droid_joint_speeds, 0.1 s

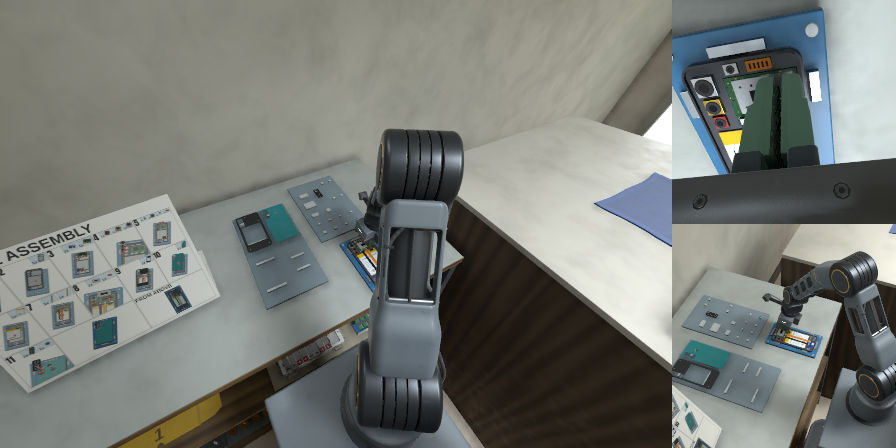R joints 33 30 116 15 25 -46, 438 -225 38, 21 0 -98, -1 -100 0, 3. Torso joints 513. Base. Head -29 47. Camera 10 128 691, 60 -33 -73, -48 -87 0

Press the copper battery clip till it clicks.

[0.00, 0.00, 0.00, 0.00, 0.00, 0.00, 1.00, 0.000, 0.000, 0.000, 0.00, 0.00, 0.00]
